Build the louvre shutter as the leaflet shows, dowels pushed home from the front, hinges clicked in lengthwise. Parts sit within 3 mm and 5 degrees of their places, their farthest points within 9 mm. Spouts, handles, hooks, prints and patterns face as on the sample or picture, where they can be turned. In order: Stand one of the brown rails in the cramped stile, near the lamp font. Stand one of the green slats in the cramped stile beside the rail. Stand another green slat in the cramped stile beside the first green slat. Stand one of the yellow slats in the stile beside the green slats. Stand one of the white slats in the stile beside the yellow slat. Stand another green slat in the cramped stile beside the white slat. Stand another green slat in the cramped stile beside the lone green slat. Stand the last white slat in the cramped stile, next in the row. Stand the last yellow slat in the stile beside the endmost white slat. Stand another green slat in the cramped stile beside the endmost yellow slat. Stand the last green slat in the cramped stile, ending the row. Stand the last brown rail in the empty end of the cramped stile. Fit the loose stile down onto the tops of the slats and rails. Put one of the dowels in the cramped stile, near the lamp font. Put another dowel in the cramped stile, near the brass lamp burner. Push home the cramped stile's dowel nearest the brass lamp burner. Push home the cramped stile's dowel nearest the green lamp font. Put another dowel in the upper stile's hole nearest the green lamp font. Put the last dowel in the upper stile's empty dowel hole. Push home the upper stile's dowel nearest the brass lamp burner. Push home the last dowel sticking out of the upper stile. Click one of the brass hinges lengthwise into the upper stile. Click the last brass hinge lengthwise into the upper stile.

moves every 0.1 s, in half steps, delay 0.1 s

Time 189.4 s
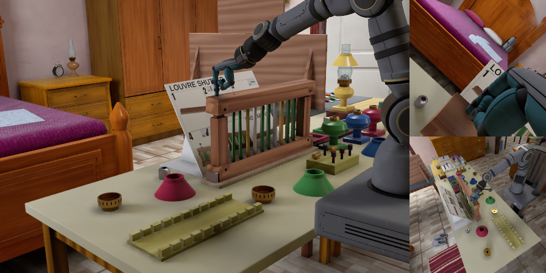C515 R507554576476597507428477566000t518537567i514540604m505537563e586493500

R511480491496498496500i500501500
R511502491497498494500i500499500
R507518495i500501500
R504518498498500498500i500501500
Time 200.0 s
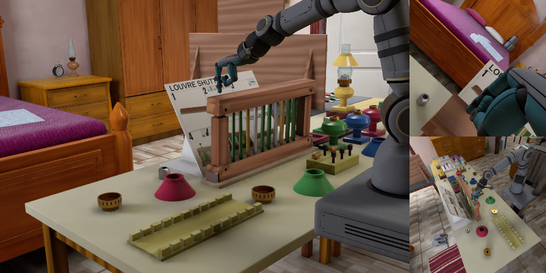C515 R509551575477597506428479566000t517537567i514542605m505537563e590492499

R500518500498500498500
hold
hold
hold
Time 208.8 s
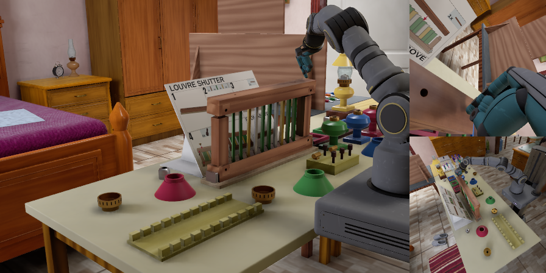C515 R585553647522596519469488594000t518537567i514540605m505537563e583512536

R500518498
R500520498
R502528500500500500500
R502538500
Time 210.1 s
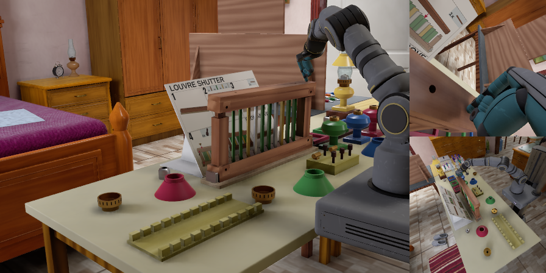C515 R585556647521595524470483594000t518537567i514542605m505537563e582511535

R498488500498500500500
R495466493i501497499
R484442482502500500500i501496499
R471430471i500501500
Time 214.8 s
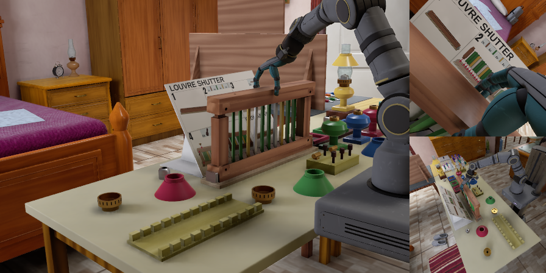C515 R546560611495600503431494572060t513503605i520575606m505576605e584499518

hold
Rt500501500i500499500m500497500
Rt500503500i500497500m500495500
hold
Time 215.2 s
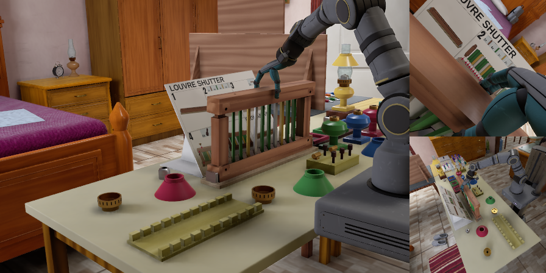C515 R546562611495600503431495572059t513503605i520575606m505575605e584499519

Rt500503500i500497500m500495500
Rt500503500i500497500m500495500
Rt500503500i500497500m500495500
Rt500503500i500496500m500500499
Rt500503500i500496500m500501500
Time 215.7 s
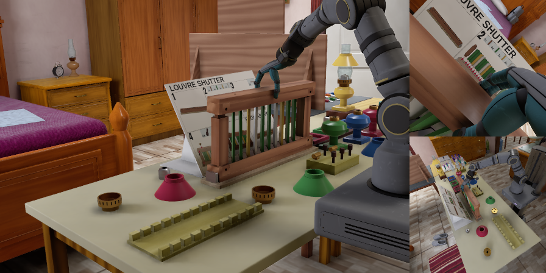C515 R546561611495600503431494572051t513507605i520571606m505569606e584499519

R500500500t500503500i500496500
Rt500503500i500501500
Rt500504500
hold
Rt500504499i500497499m500497499
Rt501514498i500491499m500492498
Rt502524495i499486498m500487497
Rt502526494i499486498m500487497
Rt502528493i499485498m499486497
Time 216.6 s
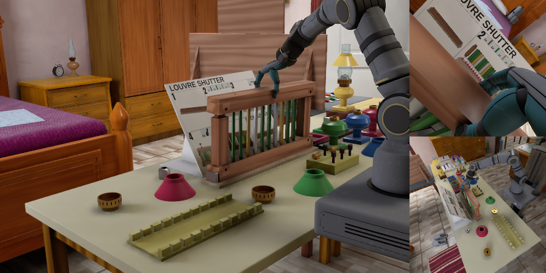C515 R546562611495600503431495572042t513513604i520567605m506568605e584499519

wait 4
R498498504496500498500
R495498506494500495500
R495500508495500493500
R495502506495500493500
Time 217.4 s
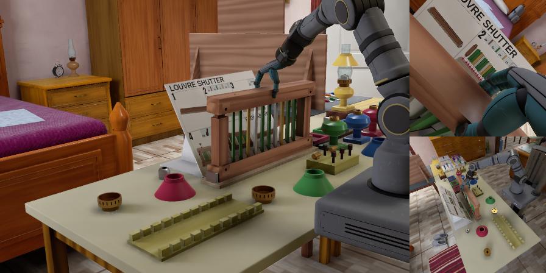C515 R546561611496600501430496572042t513512605i520567605m505567605e584500519

R498506504
R500508504
R500508502
R500508502
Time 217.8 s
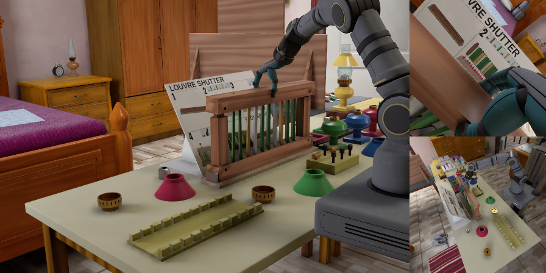C515 R546562612498600499430499572042t513512605i520567605m505567605e582501521

hold
hold
hold
hold
hold
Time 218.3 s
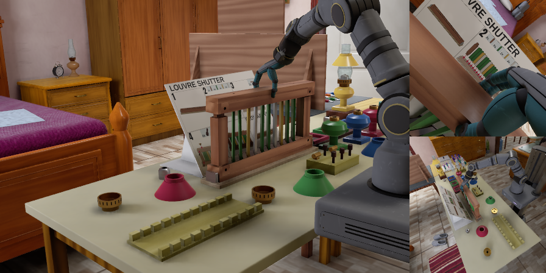C515 R546562612498600499430499572042t513512605i520567605m505567605e582501521

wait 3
R504506500
R506504501
R506500501
R506496501
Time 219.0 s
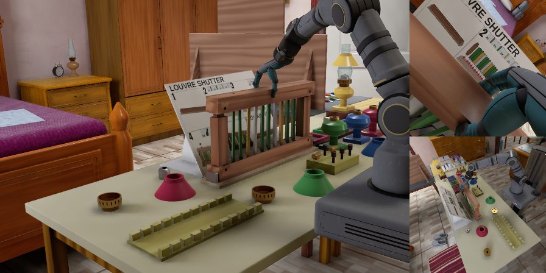C515 R546562612498600499430499572042t513512605i520567605m505567605e583501521

R504494502
R502492502
R502492502
hold
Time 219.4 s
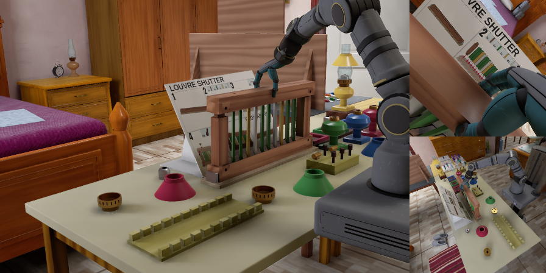C515 R546561612498600499430500572042t513512605i520567605m505567605e583501521

hold
hold
hold
hold
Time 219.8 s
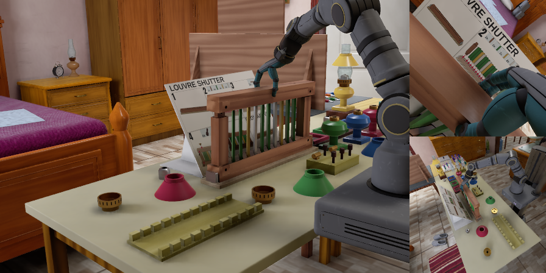C515 R546561612499600499430500572042t513513605i520567605m505567605e583501521

R500496500
R498498500
R498502500
R498508500
R498514500
R500518500
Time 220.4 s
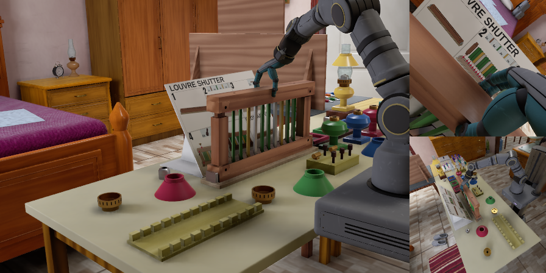C515 R546561612498600499430500572042t513512605i520567605m505567605e583501521

hold
R500508500
hold
hold
R496512498500500498500t503532490i498483497m500484496
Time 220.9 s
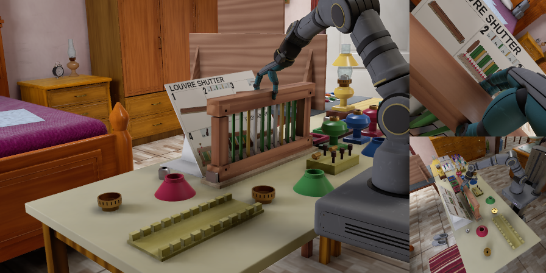C515 R546563613498600499431500572042t513513605i520567605m505567605e582501521

R494520497502500496500t503536487i498480496m500482495
R494526497t503537487
R496532498t504537487e488506501
R496532498m500481495
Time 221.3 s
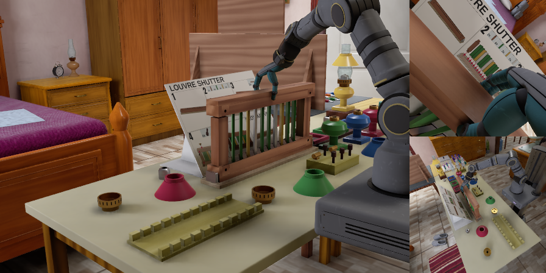C515 R546564612499600501431499572041t512513604i519567605m505567605e582501521

hold
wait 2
R498512500498500500500t502519496i500489499m500490498
R498502502500500500500t500501500i500499500m500499500
R498500502t500499500i500501500m500501500
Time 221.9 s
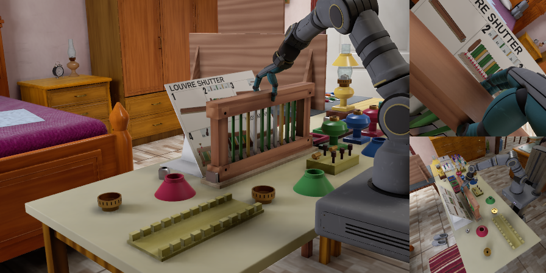C515 R546565612499600501431499572042t512513604i519567605m505567605e581501520

R500500502500500500500t500499500i500502500m500502500
Rt500499500i500503500m500502500
R500498500t500499500i500503500m500503500
R500482500t500491500i500508500m500508500
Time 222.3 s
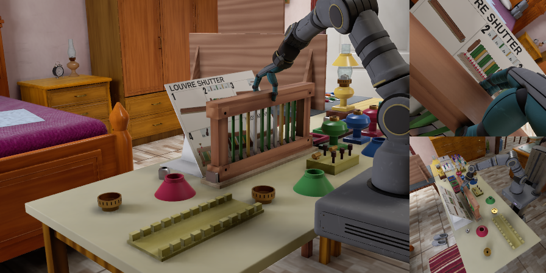C515 R546564613499600501431499572047t512510604i519570605m505570605e581501520

R502462498t501490500i500506500m500507500
R511442493500504498500t501494500i500503500m500503500
R524432482500508496500t501505500i501497500m500496500
R548438464503518492500t500513500i501491500m500490500
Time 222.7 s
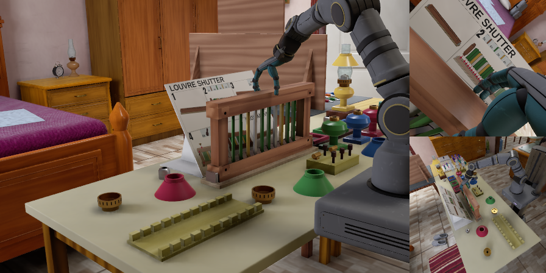C515 R546558612500600501432499573061t512502604i519576605m505576605e582500519

R571452450503528486500t500513500i500489500m500488500
R589474446504536482500t500512500i500488500m500488500
R597496451504540480500t500510500i500488500m500488500
R598520465504542480500t500509500i500492500m500495500
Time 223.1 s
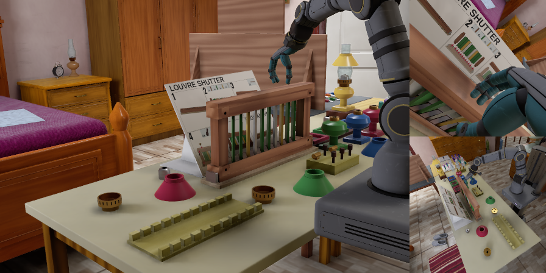C515 R559550604508600503445502583035t513516604i520563606m505563605e588494508

R596540479504542478500t500502500i500494500m500495500
R593556495504544478500t500503500m500497500
R590570506504542478500t500502499i500497499
R587582514504542478500t501512497i499493498m500494498
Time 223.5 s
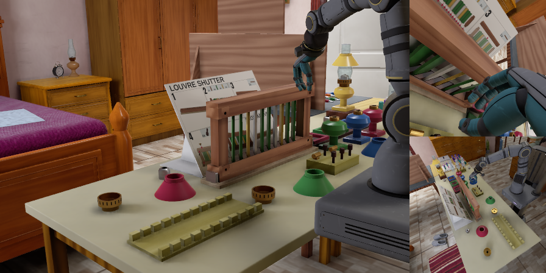C515 R576557600520598502468505595022t513521605i520556606m505556605e596491502

R586592520504542478500t500501500i500499500m500499500
R586596526504544478500t501508498i500496499m500496498
R586600528504542478500t499496501i501503501m500502501e397550553
R586598528504542478500e398564561
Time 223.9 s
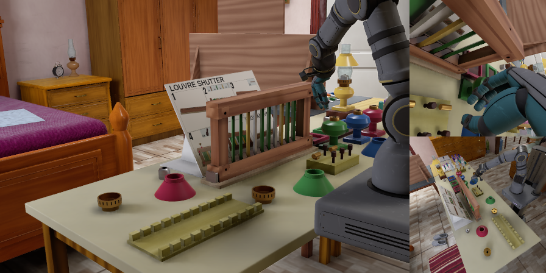C515 R591573603532595497494506600012t513528603i520552605m505553604e586494506

R584596526506542478500i500503501e405574565
R580590522506540480500e421578567
R573586517506534482500
R553574509503524488500
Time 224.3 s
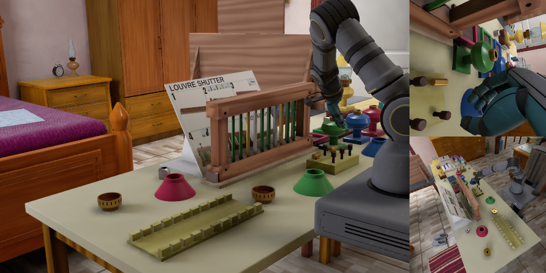C515 R606589607542590490519502598018t512524604i520555605m505555605e570505517

R534560505503514492500
R514536501
R504518500
R500504500500500500500
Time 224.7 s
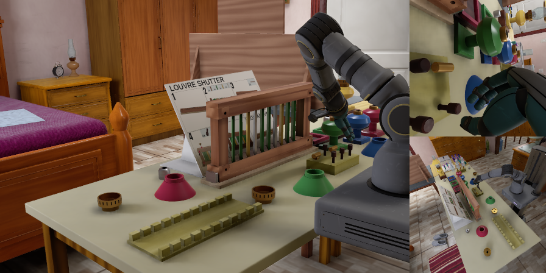C515 R612599608545588487528500596018t512524604i520555605m505555605e564515524

hold
hold
R500510502
R500520502
R500528502498500500500
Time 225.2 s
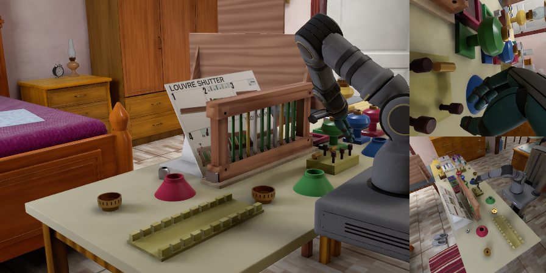C515 R612600608545588487528500596018t512524604i520555605m505555605e564516525

R500528500
R500520500
hold
hold
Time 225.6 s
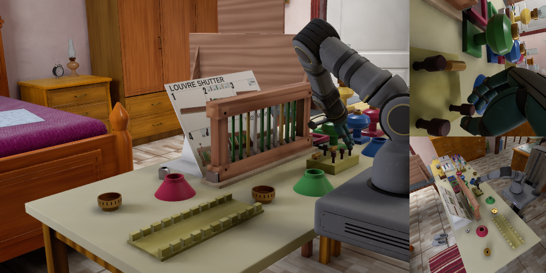C515 R612604608545588486528501596018t512524604i520555605m505555605e563518526

R500500502t500502501i500497500m500497500
Rt500504501i500495500m500495500
Rt500504500i500495500m500495500
Rt500506500i500494500m500495500
Rt500506500i500494500m500495500
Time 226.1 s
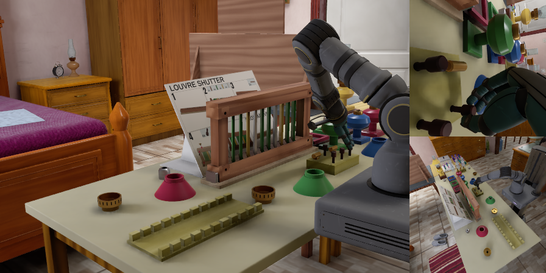C515 R612604608545588486528501596012t512526605i520551606m505551605e563519527

Rt500501500i500499500m500495500
Rt501506498i499497499m500498499
Rt502512495i499495497m500497497
Rt502515495i499494498m500496497
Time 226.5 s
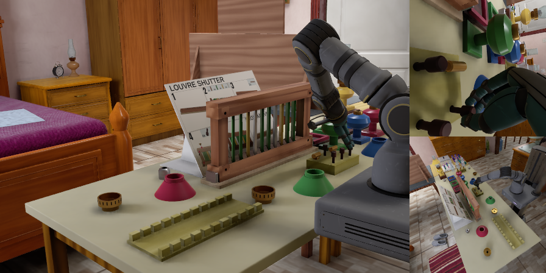C515 R612604608545588486528501596010t512526605i520549606m505548606e563519527

Rt501511497i499495498m500496498
Ri498494498
hold
Rt501510497m499495498
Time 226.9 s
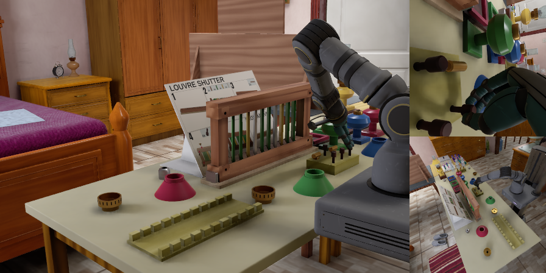C515 R612604608545588486528501596008t513528605i520550606m506549605e563519527

hold
R500496500
R500478500t501511496i499493498
R500456500
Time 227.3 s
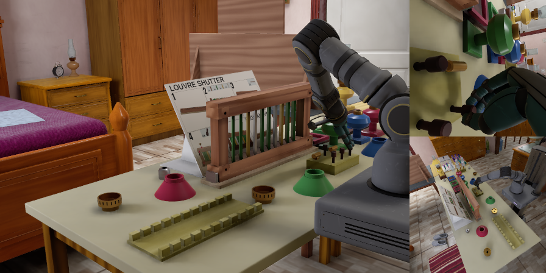C515 R612604608545588486528501596008t513528605i520550606m505549605e563518527

R500436504501504506500t501512496
R499428506505508514500
R499432512508514525500i499493497m500495497
R497440516509518533500
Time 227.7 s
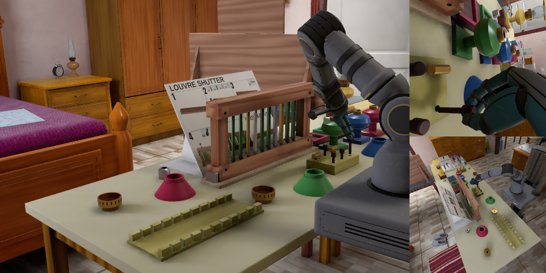C515 R611595608542590487529500596008t512529604i520549606m505549605e566513524

R496450520511520537500t502513496
R496458520510520539500
R496464520512520541500i498493498
R496470520512522541500
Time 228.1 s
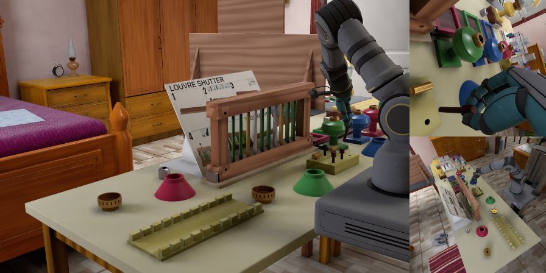C515 R610586611521597489540502592008t512529604i520549605m505549605e575505523

R496476522512522541500
R496482520510522541500
R494488520510520541500
R496494520512520541500
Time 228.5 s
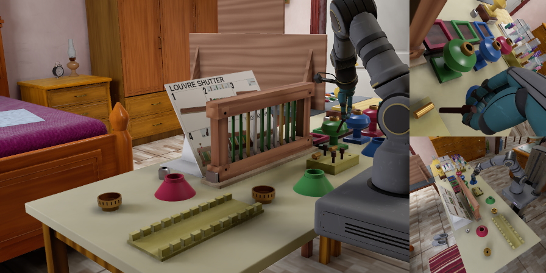C515 R609582615496600495550506586008t512529604i520550606m505549605e583502523

R494500520512520541500
R496506520512522541500
R494512518512522541500
R494520518512522541500
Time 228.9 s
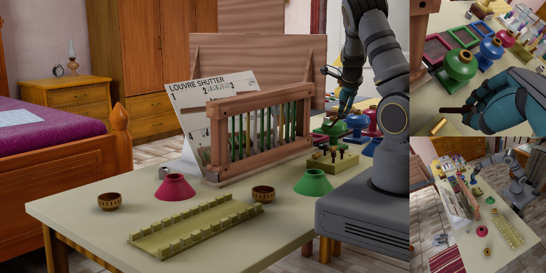C515 R607581618471596504558514580008t512529604i520550606m505549605e590500525

R494526518512520541500
R494530520510520541500
R494536520510522541500
R494542518510522541500
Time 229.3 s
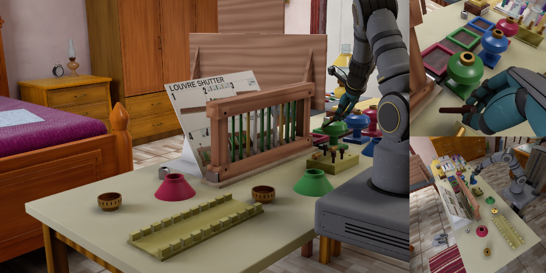C515 R605585622450585516563524574008t512529604i520550606m505549605e597501528

R494550518512522541500
R494556518512520541500e565526530
R492562517512522541500e565536534
R490564517512522541500e555544539
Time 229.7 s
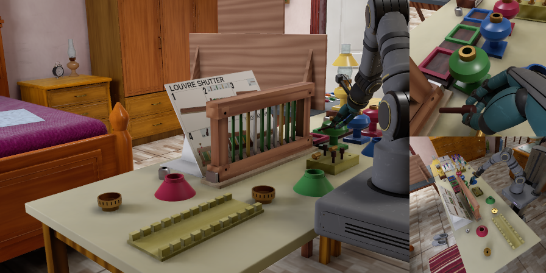C515 R604593625434569528565535568008t512529604i520550606m505549605e606504532

R490568519512522541500
R490570521510520539500
R490558521509516531500
R488542519506512521500t501513496i499491497m500495498
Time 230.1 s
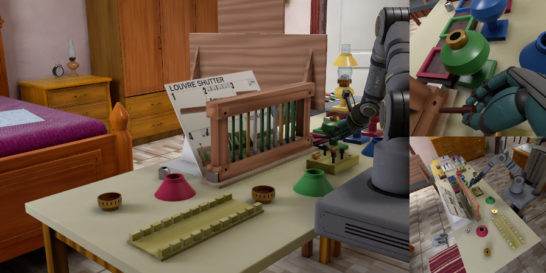C515 R602604629423549541563546562008t512529604i520550606m505549605e614512540

R491522513505508511500
R493510507
hold
hold
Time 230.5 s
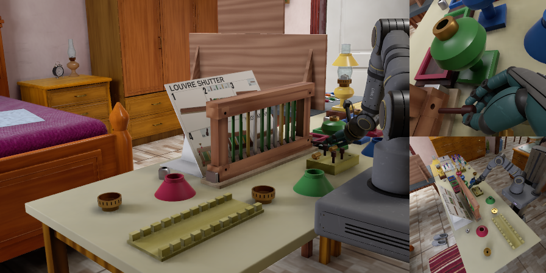C515 R600609632422541547562550560007t512529604i521549606m505549605e614518544

hold
R496498504502504502500
R493498507504510504500
R489500509504512504500
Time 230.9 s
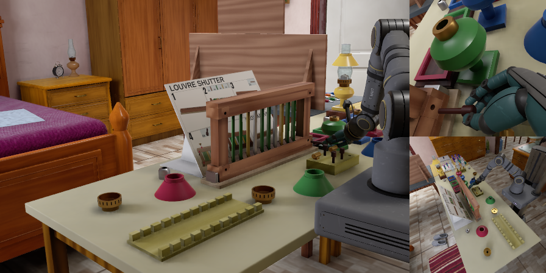C515 R600609632422540548562550560007t511529604i521549606m505549605e613518544

R487502509504512504500
R485502509
R487500509t503513495
R489498511
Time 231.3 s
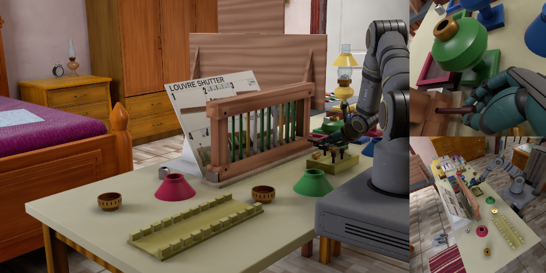C515 R598609634424537553565551557007t511529604i521549606m505549605e610518545

R491498509
hold
hold
R491500507t504515495m500494497
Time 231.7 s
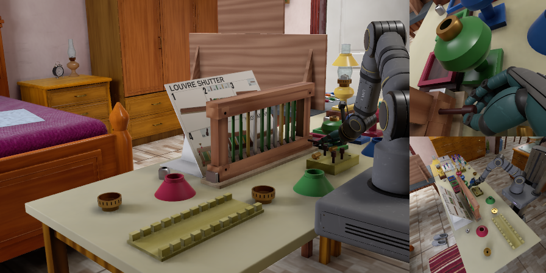C515 R597609635424537554565551556007t512529604i521549606m505549605e610519545

R489500509t504516494i497491496m499493497
Rt504517494i497490496
R487500507
Rt505516494
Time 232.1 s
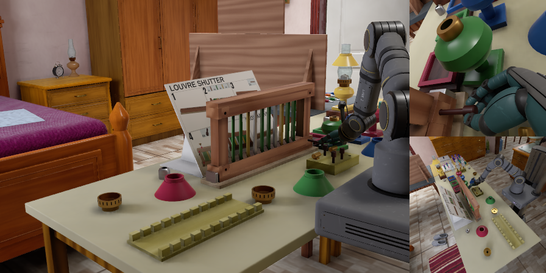C515 R597609635424537554565551556007t511529604i519549605m505549605e609519545

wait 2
R491500505t503508498i499495499m500496499
Rt500500501i500499500m500499500
R494500503t500499500i500501500m500501500
R496498500t500499500i500502500m500502500
R507496485t501499500i500503500m500503500
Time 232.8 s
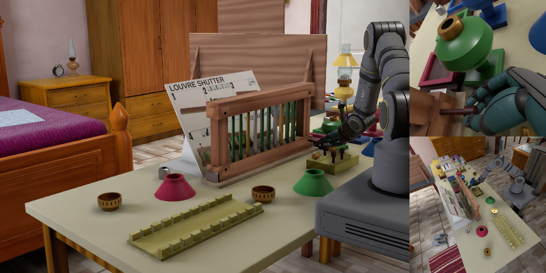C515 R597609635424537554565551557009t510527604i519549606m504549605e609519546

R519490470500498496500t501501500i500499500m500499500
R525468452499492488500t500497500i500502500m500503500
R519442444498484478500t500498500m500502500e509436447
R510418441499478470500i500504500m500503500e505422428
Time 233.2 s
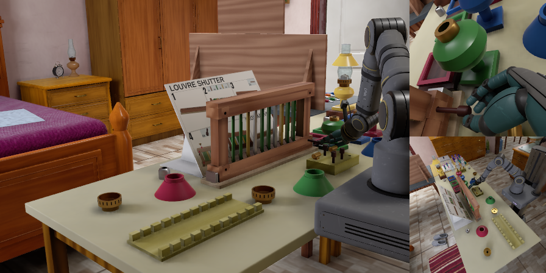C515 R599607631424539553565549558011t511527604i520551606m504551605e610516543

R501408444497474464500t501499500m501502500e502422418
R495412449498472462500t502499500m501502500
R492420455498472460500
R494434461498472460500
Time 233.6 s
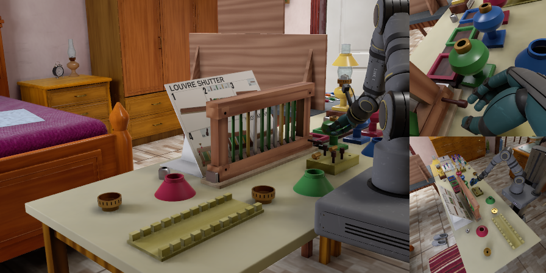C515 R600593621427554542565537566017t511525604i520555606m505554605e610503530

R493444467498472460500
R492456473498472460500
R490466477498470462500
R490476481498470460500
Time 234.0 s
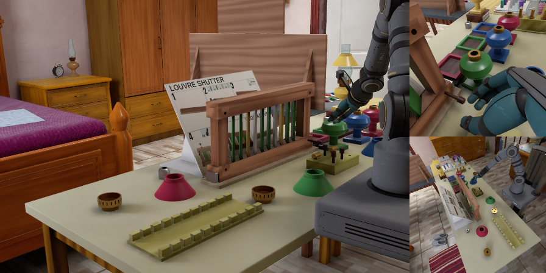C515 R600584614436571530561523576018t512524604i520555606m505555605e608496519

R489484485498472460500
R489492489498472460500
R489498493498472460500
R488506495498472460500
